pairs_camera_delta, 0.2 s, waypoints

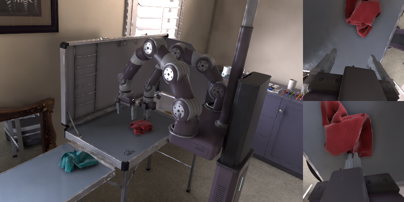R -33 111 1699, -11 92 37, -81 -30 51, 4. L -140 73 1515, -2 87 48, 81 30 -51, 94. Base. Camera 1580, 11 -92 -37

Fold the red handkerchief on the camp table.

R: position x=-1 y=-10 z=-3 rotation rx=-0.1 ry=+0.0 rz=-0.1 grip=+2 | L: position x=+0 y=+0 z=+0 | base forward=+0 left=+0 turn_left=+0.0
